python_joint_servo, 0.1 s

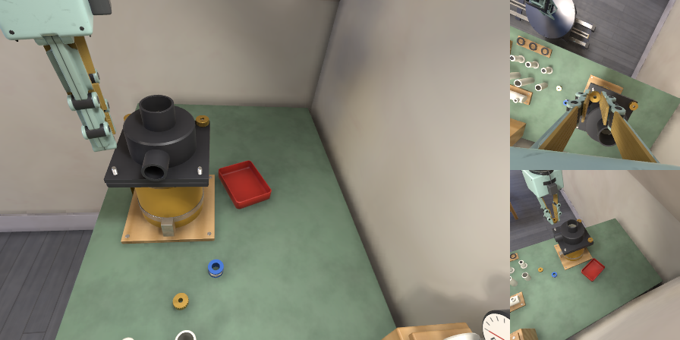R joints 34 31 108 -1 39 -138, 636 -406 287, 3 -3 -100, 97 25 2, 26. Torso joints 166. Camera 250 -584 581, 70 -14 -70, -10 -99 9
arm.servo_j([0.587, 0.541, 1.878, -0.010, 0.686, -2.401])
arm.gripper.move(0.026)
torso.move(0.166)

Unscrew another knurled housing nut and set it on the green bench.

arm.servo_j([0.558, 0.549, 1.783, -0.011, 0.784, -2.076])
arm.gripper.move(0.000)
